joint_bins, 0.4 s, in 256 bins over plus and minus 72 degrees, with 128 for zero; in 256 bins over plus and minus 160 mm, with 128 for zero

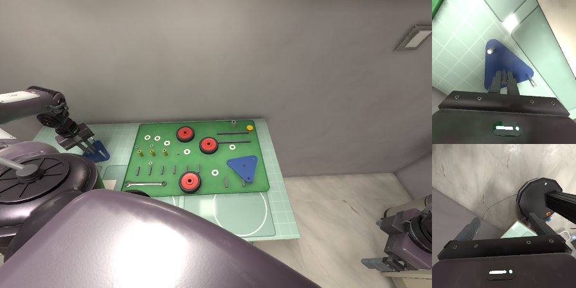R joints 127 68 -136 127 -73 4 69, 365 -289 972, 0 0 -100, -97 25 0, 110. L joints 72 95 -113 58 -54 22 136, 203 738 840, 0 0 -100, -97 24 0, 12. Torso joints 770. Base. Head 30 54. Camera 117 39 1472, 51 29 -81, 50 -87 0

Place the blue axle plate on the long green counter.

128 129 128 128 128 128 128 255 132 136 145 133 109 118 118 0 128 128 128 128 128 128
